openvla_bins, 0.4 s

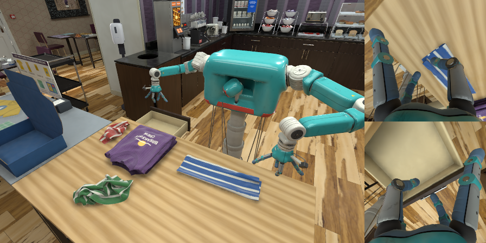R -205 -167 1517, -2 89 46, 38 -42 82, 35, tips 0 -24 123, 94 0 111, 0 24 124, -92 0 112. L 404 204 819, 2 83 55, -34 53 -78, 33, tips 0 23 123, 91 0 113, 0 -23 123, -96 0 108. Base. Camera 1590, -2 -83 -55

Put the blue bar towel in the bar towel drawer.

89 148 90 144 137 125 71 128 128 128 128 128 128 128 128 128 128 128 128 128 128 128 128 128 128 65 128 128 128 128 128 128 128 128 128 128 128 128 128 128 128
